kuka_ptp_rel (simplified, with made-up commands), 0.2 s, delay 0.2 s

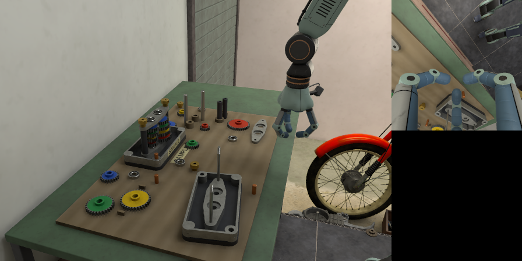R joints -8 22 127 -3 24 -117, 364 50 897, 0 -1 -100, -61 79 0, 26, tips 0 -21 132, 18 10 133, -18 10 133. Torso joints 292. Base. Camera 78 907 1353, 52 -72 -45, -81 -58 -1

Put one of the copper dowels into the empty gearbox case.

PTP_REL {A1 -3.41, A2 2.67, A3 -2.16, A4 -1.00, A5 -0.22, A6 1.45}
